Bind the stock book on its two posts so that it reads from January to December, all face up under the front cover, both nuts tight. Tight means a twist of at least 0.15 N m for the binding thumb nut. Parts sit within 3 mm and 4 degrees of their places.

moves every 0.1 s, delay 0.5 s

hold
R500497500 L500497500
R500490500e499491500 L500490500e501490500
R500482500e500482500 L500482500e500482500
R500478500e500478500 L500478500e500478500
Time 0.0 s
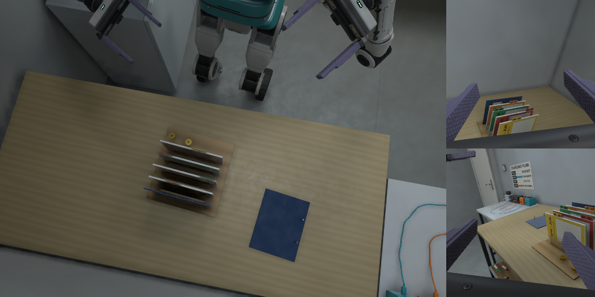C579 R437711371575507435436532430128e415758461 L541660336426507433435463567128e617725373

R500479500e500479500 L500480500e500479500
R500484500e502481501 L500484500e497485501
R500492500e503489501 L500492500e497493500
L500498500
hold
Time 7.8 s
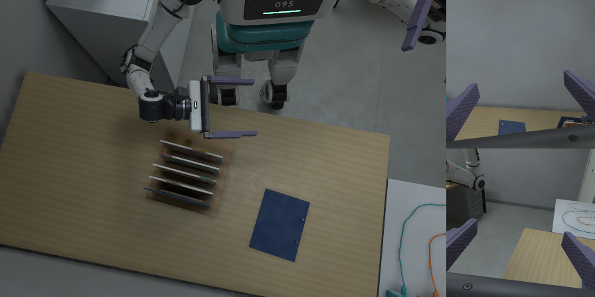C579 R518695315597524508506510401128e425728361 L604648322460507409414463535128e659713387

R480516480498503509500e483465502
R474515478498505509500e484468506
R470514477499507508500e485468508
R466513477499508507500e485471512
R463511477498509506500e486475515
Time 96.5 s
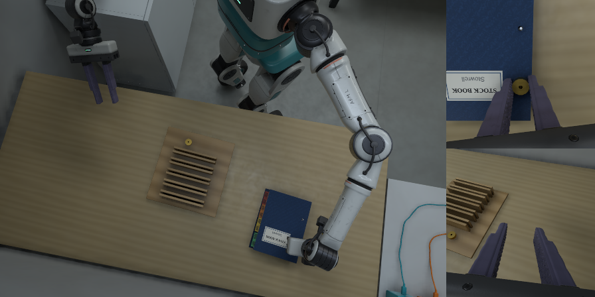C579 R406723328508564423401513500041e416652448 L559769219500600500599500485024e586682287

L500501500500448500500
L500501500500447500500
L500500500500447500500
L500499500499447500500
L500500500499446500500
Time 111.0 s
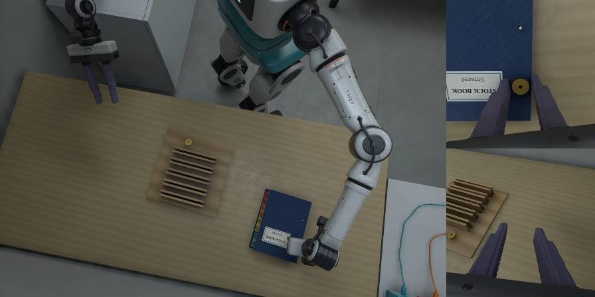C579 R406723328508564423401513500041e416651448 L559769219500600500599500484033e586682287

L500500500500446500500
L500500500500446500500
L500500500500447500500
L500500500500447500500
L500500500500447500500
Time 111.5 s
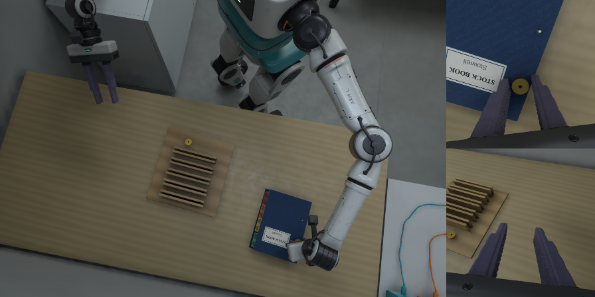C579 R406723328508564423401513500041e416651448 L559769219500600500596500527033e586682287

L500500500500446500500
L500500500500446500500
L500500500500447500500
L500500500499447500500
L500500500499447500500
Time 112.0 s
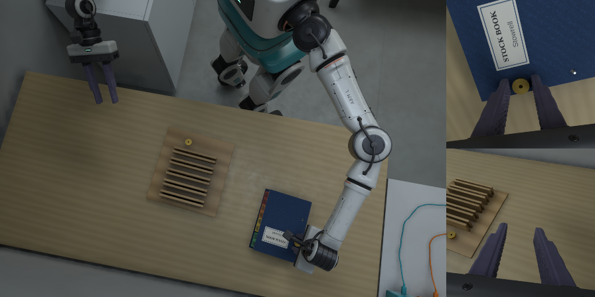C579 R406723328508564423401513500041e416651448 L559769219500600500529500596033e586682287

L500499500500447500500
L500500500500446501500
L500501500500446500500
L501500500500447500500
L500500500500447500500
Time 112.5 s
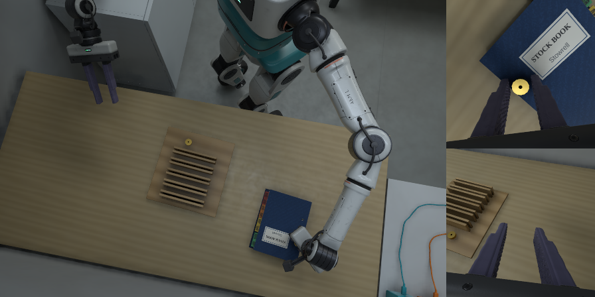C579 R406723328508564423401513500041e416651448 L559769219501600500434500575033e586683287

L500500500500446500500
L499500500500446500500
L500500500500447500500
L500500500500447500500
L500500500500447500500
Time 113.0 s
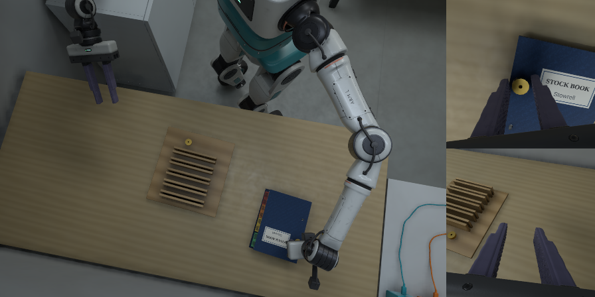C579 R406723328508564423401513500041e416651448 L559769219500600500401500484033e586683287

L500500500500447500500
L500500500500446500500e500496498
L500500500500446500500
L500499500500447500500
L501500501501451500500
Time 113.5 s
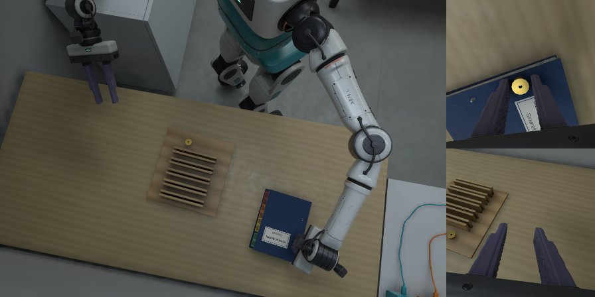C579 R406723328508564423401513500041e416651448 L559769219500600500461500408033e586683287

L500500500500469500500
L499500500500489500500
hold
L500500500500500500467
L500500500
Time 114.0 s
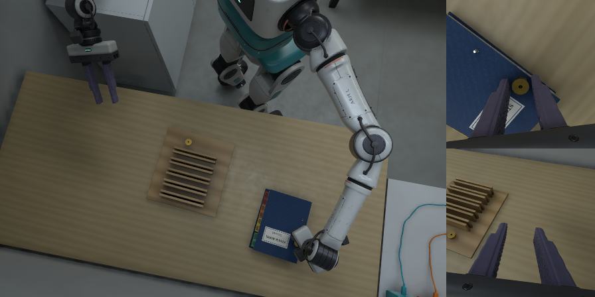C579 R406723328508564423401513500041e416651448 L559769219500600500556500417033e586682287

hold
hold
hold
hold
hold
hold
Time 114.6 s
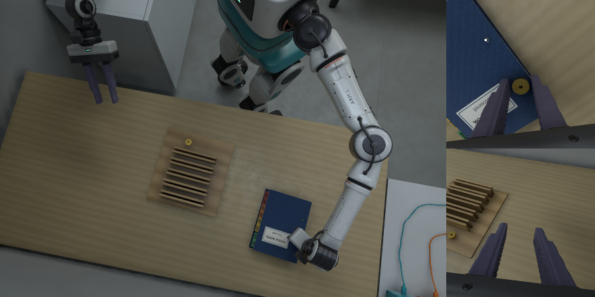C579 R406723328508564423401513500041e416651448 L559769219500600500571500429030e586682287

L500500500500523500500
L500500500500545500500
L500500500500553500500
L500500500500553500500
L500500500500553500500
L500500500500554500500
L500500500500554500500
L500500500500553500500
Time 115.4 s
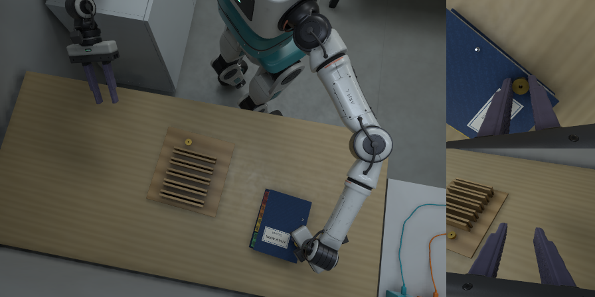C579 R406723328508564423401513500041e416651448 L559769219500600500544500410024e586682287

L500500500500553500500
L500500500500554500500
L500500500500554499500
L500500500500553499500
L500500500500553500500
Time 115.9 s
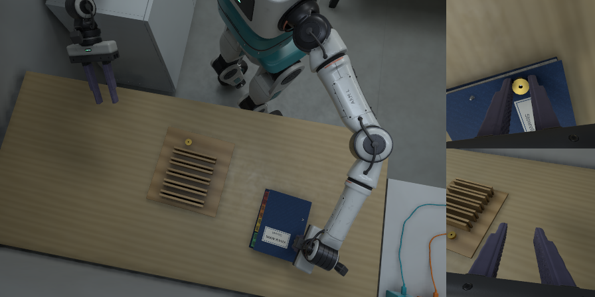C579 R406723328508564423401513500041e416651448 L559769219500600500447500415024e586682287

L500500500500554500500
L500500500500554500500
L500500500500553500500
L500500500500553500500
L500500500500554500500
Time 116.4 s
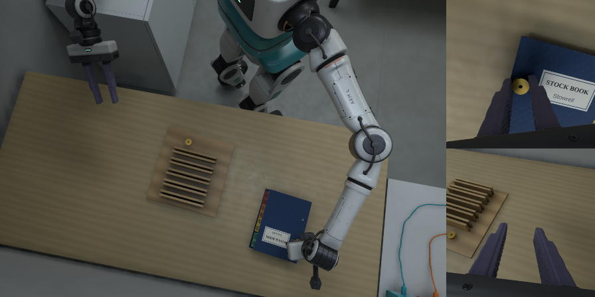C579 R406723328508564423401513500041e416651448 L559769219500600500400500499024e586682287

L500500500500554500500
L500500500500553500500
L500500500500553500500
L500500500500554500500
L500500500500554500500
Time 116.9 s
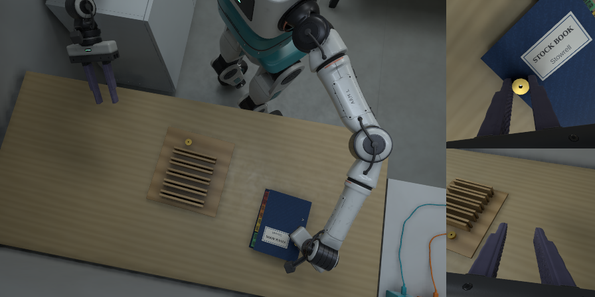C579 R406723328508564423401513500041e416651448 L559769219500600500446500584024e586682287

L500500500500553500500
L500500500500553500500
L500500500500554500500e501496500
L500500500499554500500
L500500500500550500515
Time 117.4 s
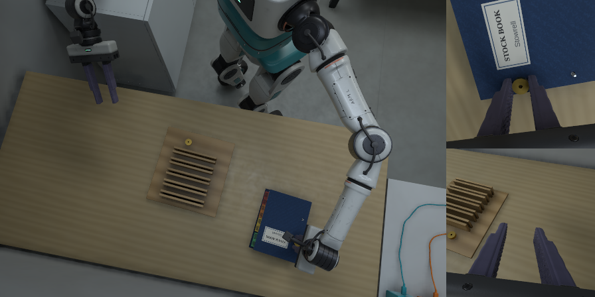C579 R406723328508564423401513500041e416651448 L559769219500600500543500590024e586683287

L500500500500531500509
hold
hold
L500499500500500500500
hold
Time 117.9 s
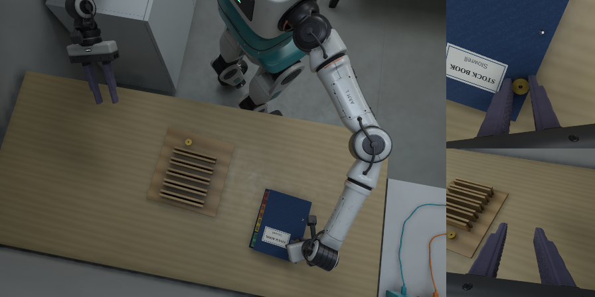C579 R406723328508564423401513500041e416651448 L559769219500600500599500512024e586682287

L500500500500496500500
L500500500500478500500
L500500500500460500500
L500500500500451500500
L500500500500449500500
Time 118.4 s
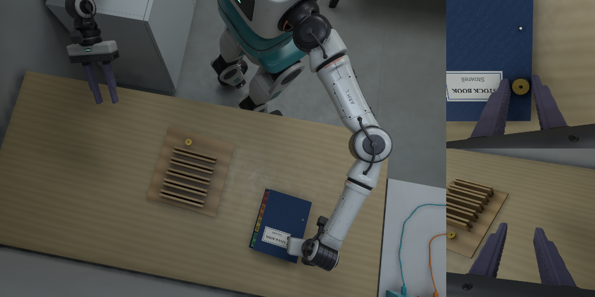C579 R406723328508564423401513500041e416651448 L559769219500600500599500484033e586682287

L500500500500449500500
L500500500500449500500
L500500500500449500500
L500500500500449500500
L500501500500449500500
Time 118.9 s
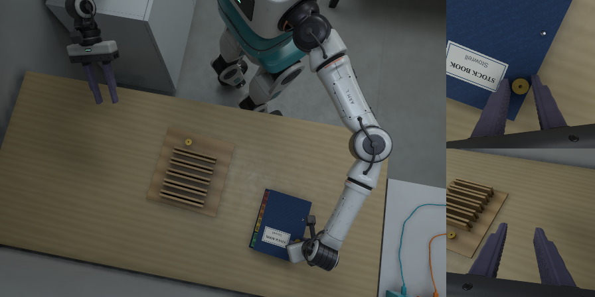C579 R406723328508564423401513500041e416651448 L559769219500600500594500534033e586682287

L500500500500449500500
L500500500500449500500
L500500500500448500500
L500500500499448500500
L500500500499449500500
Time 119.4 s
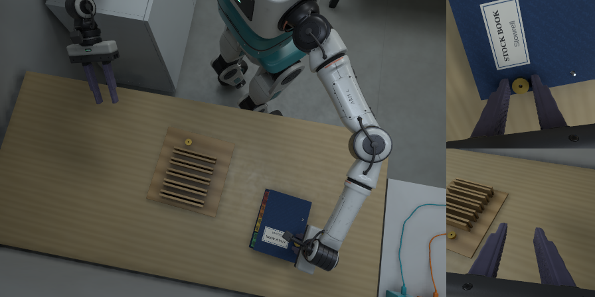C579 R406723328508564423401513500041e416651448 L559769219500600500526500597033e586682287

L500500500500449500500
L500500500500449500500
L500500500500449500500
L500500500500449500500
L500500500500449500500
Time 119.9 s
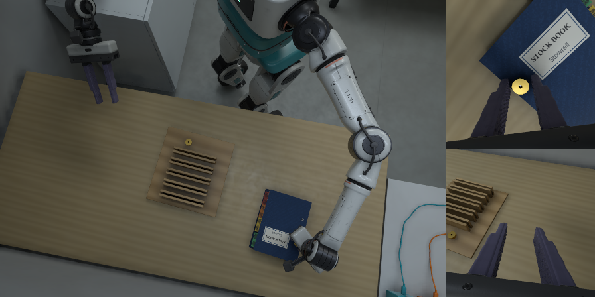C579 R406723328508564423401513500041e416651448 L559769219500600500434500576033e586682287

L500500500500449500500
L500500500500449500500
L500500500500449500500
L500500500500449500500
L500500500500449500500e501497500
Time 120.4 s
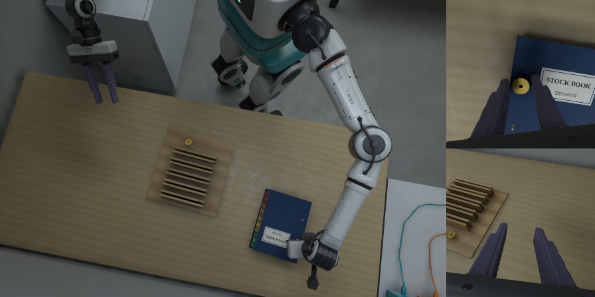C579 R406723328508564423401513500041e416651448 L559769219500600500401500489033e586683287

L500500500500449500500
L500499500500452500500
L500500500500470500500
L500500500
hold
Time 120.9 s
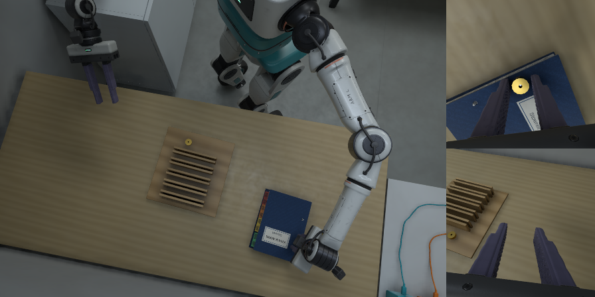C579 R406723328508564423401513500041e416651448 L559769219500600500452500412033e586683287

L500500500500500500467
hold
hold
hold
hold
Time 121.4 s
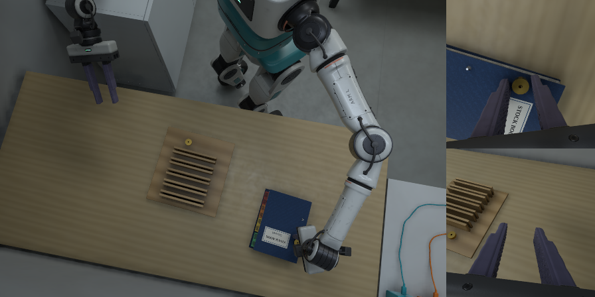C579 R406723328508564423401513500041e416651448 L559769219500600500516500401033e586682287

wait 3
L500500500500523500500
L500500500500546500500
L500500500500553500500
L500500500500553500500
L500500500500554500500
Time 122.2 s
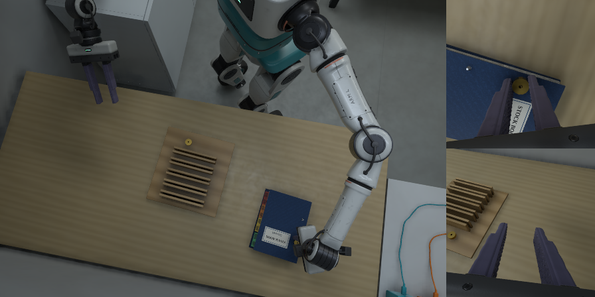C579 R406723328508564423401513500041e416651448 L559769219500600500516500401024e586682287

L500500500500554500500
L500500500500553500500
L500500500500553500500
L500500501500554500500
L500500501500554500500
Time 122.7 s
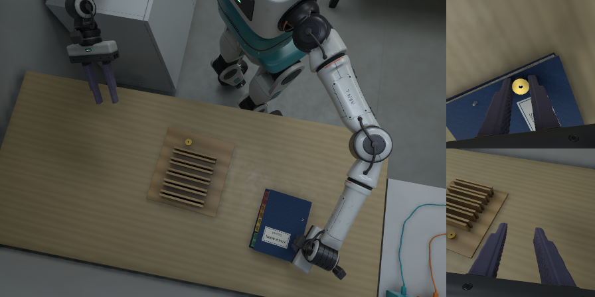C579 R406723328508564423401513500041e416651448 L559769219500600500437500422024e586682287

L500500501500554500500
L500500501500554500500
L500500500500554500500
L500500500500554499500
L500500500500554499500
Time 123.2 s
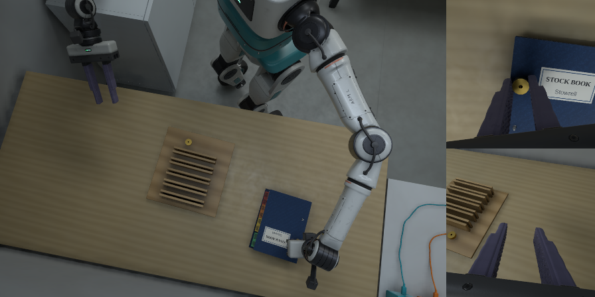C579 R406723328508564423401513500041e416651448 L559769219500600500401500513024e586683287

L500500500500554500500e501497500
L500500500500554500500
L500500500500552500500
L500500500500545500500
L500500500500538500500
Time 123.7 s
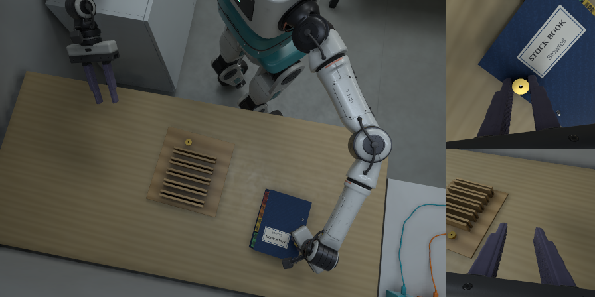C579 R406723328508564423401513500041e416651448 L559769219500600500458500591024e586683287

L500500500500534500500
L500500500500533500500
L500500500500534500500
L500500500500532500500
L500500500500520500500
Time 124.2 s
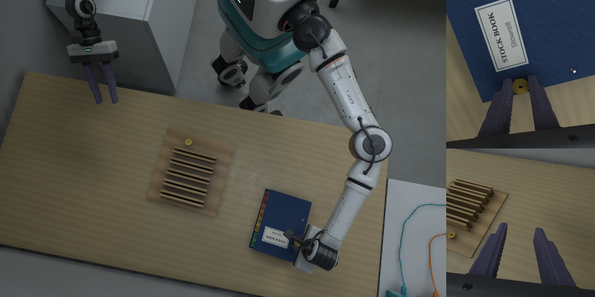C579 R406723328508564423401513500041e416651448 L559769219500600500547500588023e586682287

hold
hold
L500500500500501500515
hold
hold
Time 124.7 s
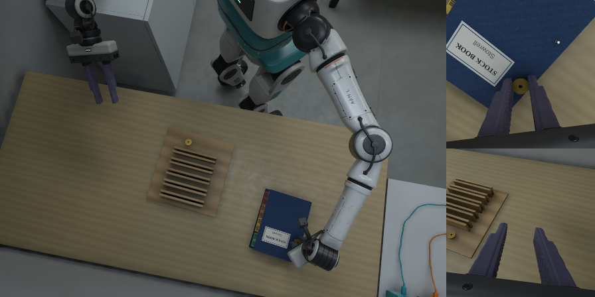C579 R406723328508564423401513500041e416651448 L559769219500600500588500548023e586682287

hold
hold
hold
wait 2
L500496500
L499491501
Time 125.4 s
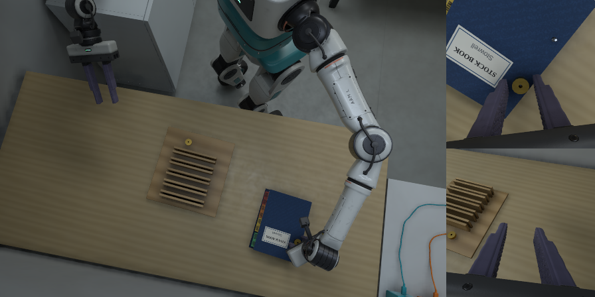C579 R406723328508564423401513500041e416651448 L559769219500600500589500545038e586682287

L495484505500496500500
L490480510500492500500
L483480517500487500500
L475483524500483500500
L469487528500480500500
L466490531501478500500
L465493533501477500500
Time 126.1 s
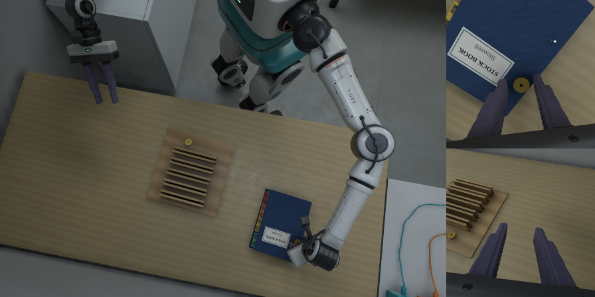C579 R406723328508564423401513500041e416651448 L558765220500600500588500547038e588681288

L464494534501476501500
L464496534501476501500
L463496534501476501500
L463497535501477500500
L464498535501477500500
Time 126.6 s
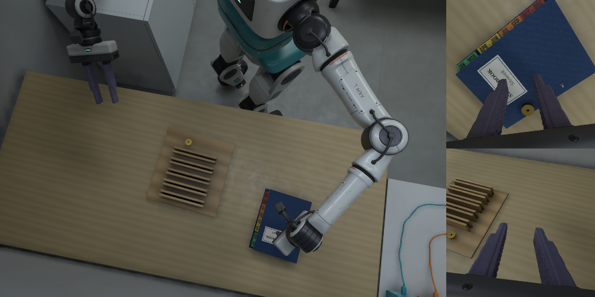C579 R406723328508564423401513500041e416651448 L544756233501600499569500573038e592677290

L463498534501476500500e484506492
L463498533500476500500e481506491
L463499534500477501500
L464500535500477500500
L464500534501476500500
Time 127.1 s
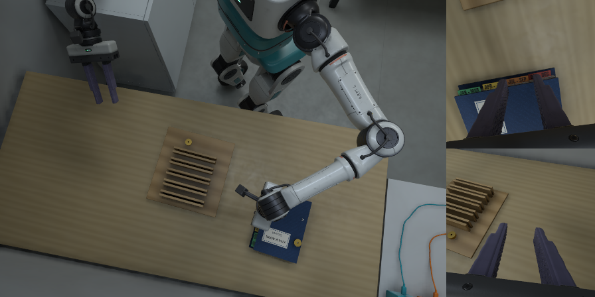C579 R406723328508564423401513500041e416651448 L525754252500600500531500595038e590679288

L463500534501476501500
L463501534500477501500
L464501535500477500500
L464502534500476500500e461509497
L464504533501477500500e461508499
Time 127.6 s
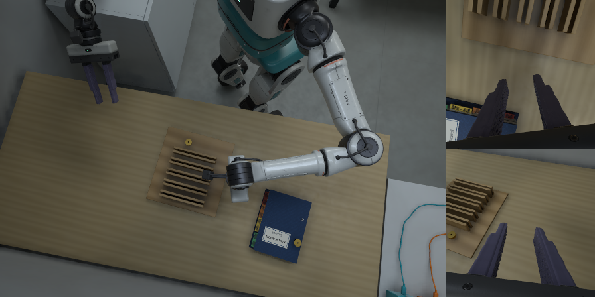C579 R406723328508564423401513500041e416651448 L505753270501600499487501599038e578683284

L465505532501479500500
L467507532500481500500
L470509529500486501500
L475511524500491501500
L483510516
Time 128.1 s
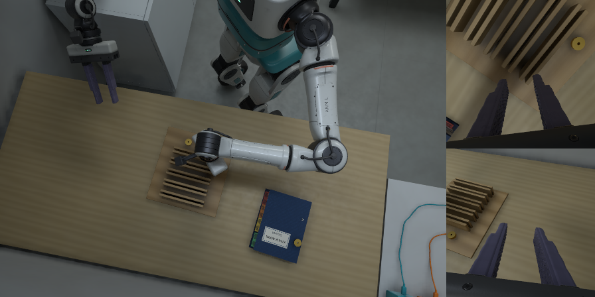C579 R406723328508564423401513500041e416651448 L484754289500600500446501584038e559689281

L490508509
L495504504
hold
hold
hold
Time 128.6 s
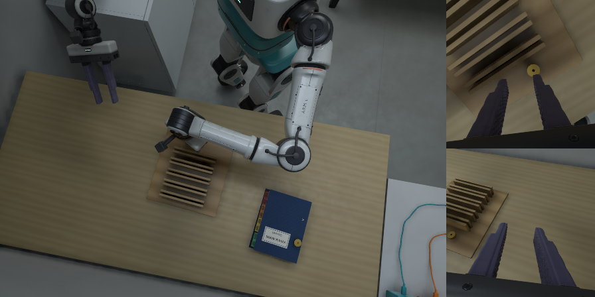C579 R406723328508564423401513500041e416651448 L467758305500600500423500564038e539695283

L500503500500499500500
L500507501
L499512501
L498516501
L498519501
L499520501
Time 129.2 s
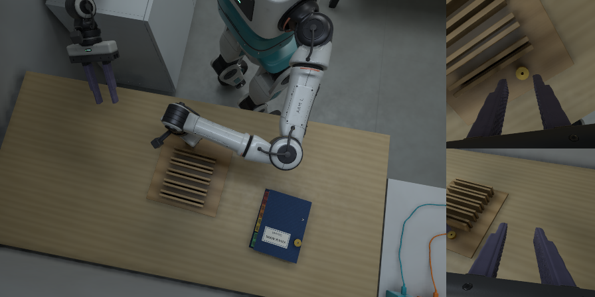C579 R406723328508564423401513500041e416651448 L465760307500600500423500563038e536696284

L499519500
L500517500
L500512500
L500507499
L500504500
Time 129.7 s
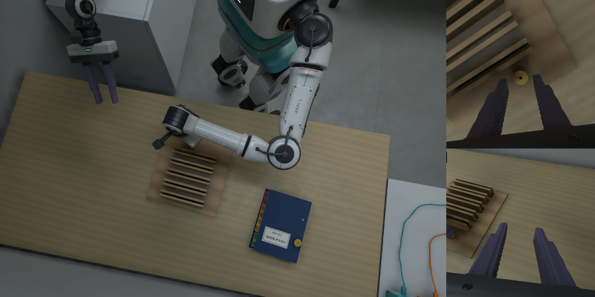C579 R406723328508564423401513500041e416651448 L464767308500600500422500563038e536699285

hold
hold
L500499500500500500462
hold
hold
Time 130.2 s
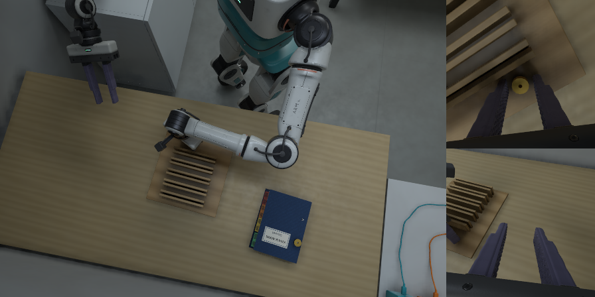C579 R406723328508564423401513500041e416651448 L464775308500600500422500563038e536702286

hold
hold
hold
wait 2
L500496500
L500491500
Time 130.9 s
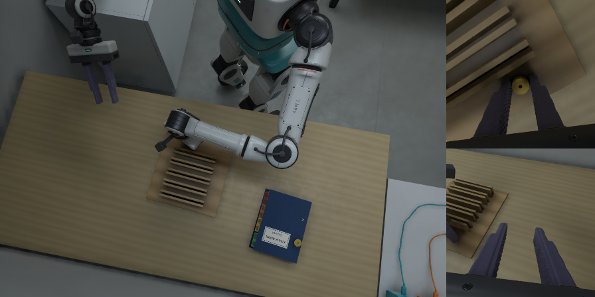C579 R406723328508564423401513500041e416651448 L464775308500600500422500563024e536702286

L503484498500497500500
L507479496500493500500
L513477490500487500500
L521480485500481499500
L529485480500476499500
L534489477500473500500
L536492475501472500500
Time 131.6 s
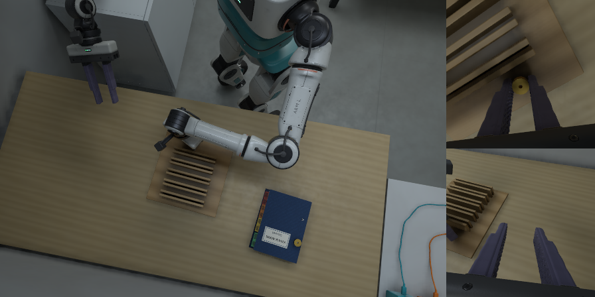C579 R406723328508564423401513500041e416651448 L464771308500600500421500561024e536701286

L536494475501471499500
L536496475500471499500
L536496475500471499500
L536496475500472500500
L536497475500472500500
